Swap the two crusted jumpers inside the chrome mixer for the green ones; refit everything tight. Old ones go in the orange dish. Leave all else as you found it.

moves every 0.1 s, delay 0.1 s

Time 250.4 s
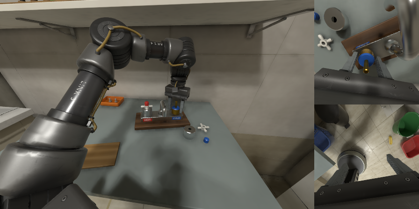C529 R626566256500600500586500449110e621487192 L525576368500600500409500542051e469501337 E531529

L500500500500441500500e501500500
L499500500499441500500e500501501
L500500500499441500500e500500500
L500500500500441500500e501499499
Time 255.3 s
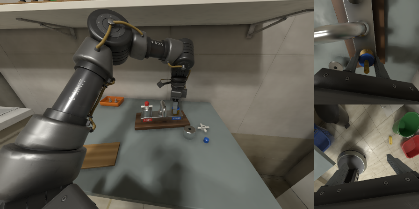C529 R626566256500600500586500449110e621487192 L525577369500600500530500595042e470498334 E531529

L500500499
hold
hold
L500500499500501500517
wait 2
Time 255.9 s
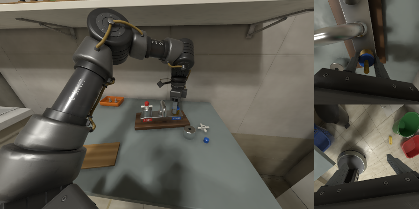C529 R626566256500600500586500449110e621487192 L525577368500600500533500594041e470497334 E531529

hold
hold
hold
L500489500
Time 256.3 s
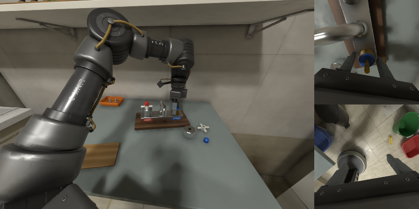C529 R626566256500600500586500449110e621487192 L525577368500600500534500594058e470497334 E531529

L501479499500501499500
L504479492500503499500
L507488483500506500500
L513501469499511501500
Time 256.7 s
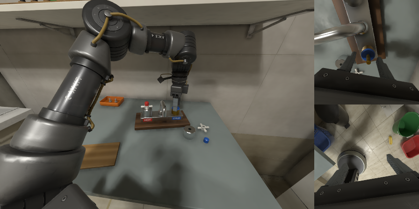C529 R626566256500600500586500449110e621487192 L526570366501600500537499593058e471494331 E531529

L519510457499515500510
L521517450500517500500
L521520451500516499500
L516520462499513499500
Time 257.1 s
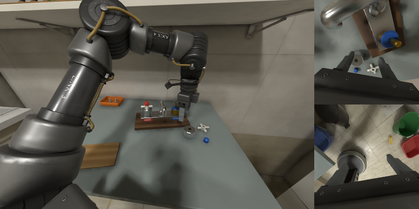C529 R626566256500600500586500449110e621487192 L533575349500600500555500583068e472493329 E531529

L511518474499509500500
L506511487
hold
hold
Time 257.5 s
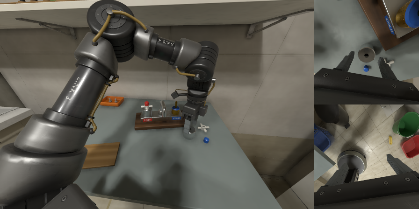C529 R626566256500600500586500449110e621487192 L538581340500600500564500577068e475495330 E531529

hold
hold
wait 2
L500501501
hold
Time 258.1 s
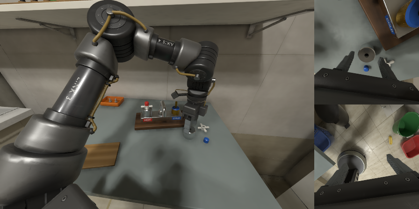C529 R626566256500600500586500449110e621487192 L538581340500600499564500577068e475495330 E531529

hold
hold
L499513499
L499524499501500500500
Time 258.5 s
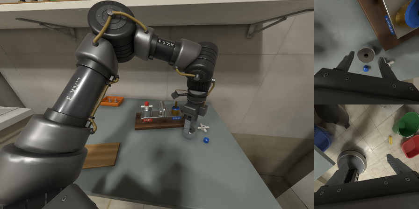C529 R626566256500600500586500449110e621487192 L538581340500600500564500577068e475495330 E531529

L499527500
L500519500
L499511500
L499505500
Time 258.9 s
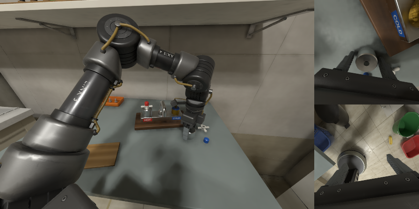C529 R626566256500600500586500449110e621487192 L537591340500600500564500577068e476500334 E531529

hold
hold
L500500500500500500469
hold
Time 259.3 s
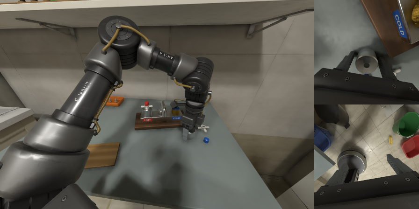C529 R626566256500600500586500449110e621487192 L537592340500600500564500577068e476500334 E531529

hold
hold
hold
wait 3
L498487504500498500500
